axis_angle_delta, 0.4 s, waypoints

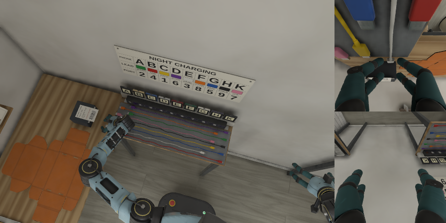R 391 -349 1229, 57 0 -82, 0 100 0, 112, tips 19 -66 131, 19 66 131, -19 66 131, -19 -66 131. L 437 597 871, 0 65 -76, -100 0 0, 27, tips 19 22 131, 19 -21 131, -19 -21 131, -19 21 131. Base. Camera 150 156 2227, 32 9 -94, 27 -96 0

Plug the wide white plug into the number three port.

right position: 0.0 0.0 0.0; rotation: 1.00 0.09 0.02 0.1; thumb: 0.0 0.0 0.0; index: 0.0 0.0 0.0; middle: 0.0 0.0 0.0; ring: 0.0 0.0 0.0
left position: 0.0 0.3 -0.3; rotation: 1.00 0.05 -0.01 3.2; gripper: 2.7; thumb: 0.0 0.0 0.0; index: 0.0 0.0 0.0; middle: 0.0 0.0 0.0; ring: 0.0 0.0 0.0
base: 0.0 0.0 0.0
